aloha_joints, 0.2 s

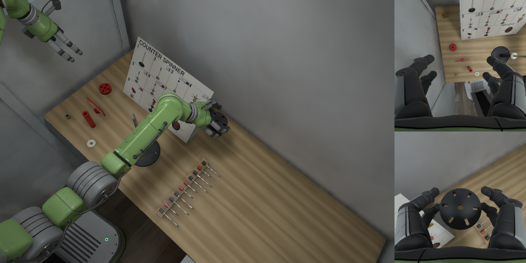R joints 6 23 45 30 131 69 -68, 768 -381 1080, 57 -49 -65, -65 -76 0, 79, tips 18 -48 147, 18 47 146, -18 49 147, -18 -49 146. L joints 0 13 82 36 128 144 -159, 625 178 1234, 33 -8 -94, -26 -97 0, 100, tips 18 58 147, 18 -58 147, -18 -58 147, -18 57 147. Torso joints 832. Base. Camera 299 -499 1938, 40 17 -90, 54 -84 8
[0.005, 0.220, 1.427, 0.626, 2.240, 2.512, -2.783, 0.79, 0.018, 0.058, 0.147, 0.018, -0.058, 0.147, -0.018, -0.058, 0.147, -0.018, 0.057, 0.147, 0.107, 0.404, 0.793, 0.527, 2.283, 1.204, -1.183, 0.63, 0.018, -0.048, 0.147, 0.018, 0.047, 0.146, -0.018, 0.049, 0.147, -0.018, -0.049, 0.146, 0.832, 0.000, 0.000, 0.000]

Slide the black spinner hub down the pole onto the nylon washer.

[0.003, 0.223, 1.427, 0.625, 2.239, 2.513, -2.783, 0.74, 0.018, 0.054, 0.147, 0.018, -0.054, 0.147, -0.018, -0.054, 0.147, -0.018, 0.054, 0.147, 0.023, 0.271, 0.956, 0.600, 2.147, 1.422, -1.180, 0.63, 0.018, -0.047, 0.146, 0.018, 0.048, 0.146, -0.018, 0.021, 0.144, -0.018, -0.022, 0.143, 0.832, 0.000, 0.000, 0.000]
